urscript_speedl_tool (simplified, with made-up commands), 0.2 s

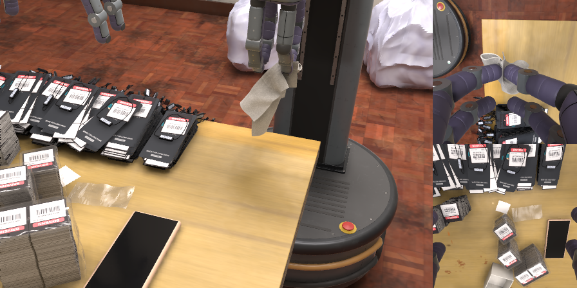R -229 286 704, 0 100 0, 95 0 -31, 151, tips 22 -87 176, 22 87 176, -22 87 176, -22 -87 176. L 93 374 745, 0 100 0, -32 0 -95, 1, tips 22 7 175, 22 -13 175, -22 -20 176, -22 13 176. Camera 547, 0 58 81, 100 0 0

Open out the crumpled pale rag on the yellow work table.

right: speedl(in_tool([0.000, 0.000, 0.000, 0.00, 0.00, 0.00]), a=5)
right: rq_move(0)
right: set_thumb([0.000, 0.000, 0.000])
right: set_index([0.000, 0.000, 0.000])
right: set_middle([0.000, 0.000, 0.000])
right: set_ring([0.000, 0.000, 0.000])
left: speedl(in_tool([0.000, 0.000, 0.000, 0.00, 0.00, 0.00]), a=5)
left: rq_move(246)
left: set_thumb([0.000, 0.000, 0.000])
left: set_index([0.000, 0.000, 0.000])
left: set_middle([0.000, 0.000, 0.000])
left: set_ring([0.000, 0.000, 0.000])
